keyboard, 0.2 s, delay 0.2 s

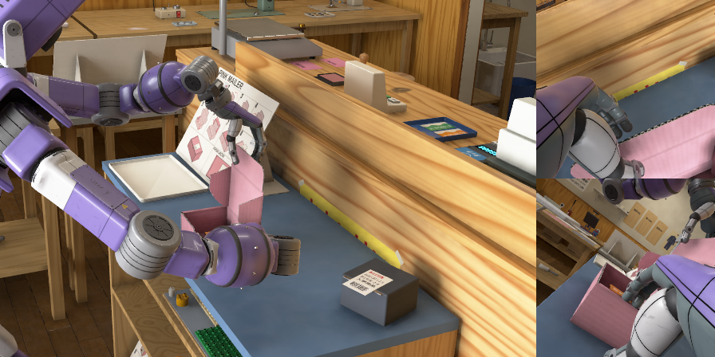R -45 817 1555, -22 82 53, -33 -57 75, 62, tips 15 10 124, 21 87 125, 4 87 125, -13 85 121. L -33 650 1738, 4 96 -26, -91 -7 -40, 37, tips 15 -21 125, 21 -72 125, 4 -73 125, -12 -73 122. Base. Camera 1670, 1 37 93, 100 -3 0

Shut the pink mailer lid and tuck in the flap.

R> x16 index 0 -1 0 middle 0 -1 0 L> x11 thumb 0 -3 0 index 0 3 0 middle 0 3 0 ring 0 3 0
